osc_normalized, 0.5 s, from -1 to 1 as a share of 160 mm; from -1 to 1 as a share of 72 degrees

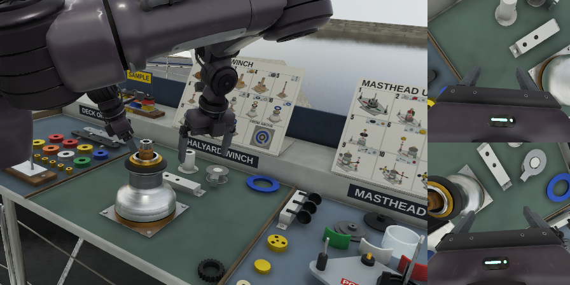R 529 -173 161, 10 17 -98, 86 -51 0, 110. L 571 95 83, 34 -25 -91, -60 -80 -1, 80. Base. Camera -148 -561 501, 82 44 -37, 50 -86 8

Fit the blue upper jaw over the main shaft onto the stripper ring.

[0.639, -0.275, -0.325, 0.085, -0.075, -0.318, -1.00, 0.000, -0.002, 0.000, 0.000, 0.000, 0.000, -0.45, 0.000, 0.000, 0.000]
